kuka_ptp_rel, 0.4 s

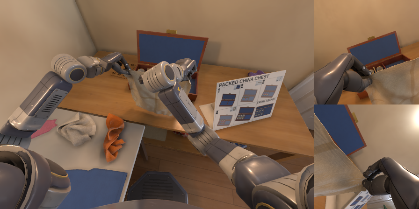R joints -16 45 -31 102 -45 -116 16, 503 -103 1118, 21 -53 -82, 93 -15 33, 0, tips 16 49 121, 24 55 126, 6 50 123, -10 43 56, -22 41 51. L joints 63 65 -71 110 61 -54 35, 542 159 1115, 27 -44 -86, -93 13 -35, 0, tips 15 -41 124, 26 -47 125, 6 -45 125, -10 -43 56, -22 -42 51. Torso joints 631. Base. Head 3 55. Camera 106 6 1481, 58 3 -82, 5 -100 0

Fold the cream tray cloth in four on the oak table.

R: PTP_REL {A1 0.03, A2 0.00, A3 -0.26, A4 -0.21, A5 -0.14, A6 -0.08, A7 0.02}
R: GRIP(0.5)
L: PTP_REL {A1 0.16, A2 -0.07, A3 -0.01, A4 0.03, A5 0.11, A6 0.02, A7 -0.17}
L: GRIP(0.5)
